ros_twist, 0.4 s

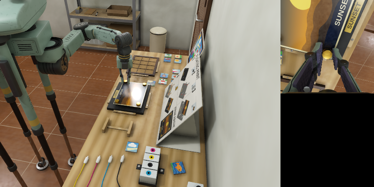R 571 87 62, 0 0 -100, -100 0 0, 21. Base. Camera 562 -920 757, 7 78 -62, 100 -9 1

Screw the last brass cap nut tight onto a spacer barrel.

twist: {linear: {x: -0.008, y: 0.004, z: 0.000}, angular: {x: 0.00, y: 0.00, z: -2.23}}
gripper: {position: 0.012}
cmd_vel: {linear: {x: 0.000, y: 0.000}, angular: {z: 0.000}}
